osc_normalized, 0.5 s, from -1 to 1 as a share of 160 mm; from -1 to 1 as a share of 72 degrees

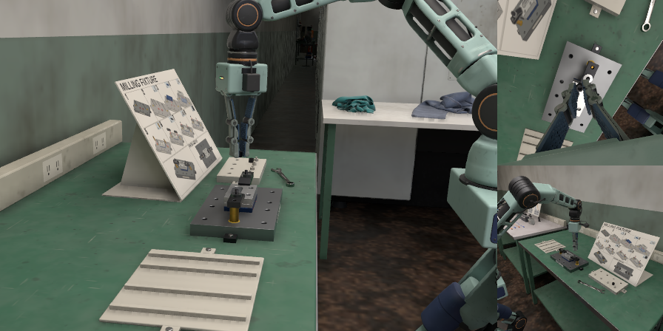R 564 -51 133, 0 0 -100, -80 -61 -1, 12. Base. Camera 413 1092 387, 11 -96 -25, -99 -12 3

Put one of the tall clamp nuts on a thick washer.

[-0.087, 0.522, -0.007, -0.001, 0.001, 0.490, 1.00, 0.000, 0.000, 0.000]
